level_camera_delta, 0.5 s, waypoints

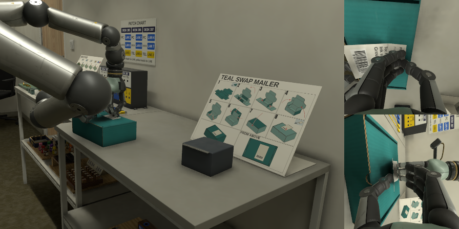R -287 243 1121, 39 26 88, 17 -96 21, 26, tips 0 -27 146, 23 17 147, 0 17 147, -23 16 146. L -225 275 1189, -1 100 -1, 72 2 69, 0, tips 0 7 143, 23 0 145, 0 -6 146, -23 0 145. Base. Camera 367, 1 22 97, 100 -4 0

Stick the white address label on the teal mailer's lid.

R494499494500500500486t500509496i500501500m500501500r500502500 L499508500500500500500t500483491i500507497m500513496r500507497 B500500500
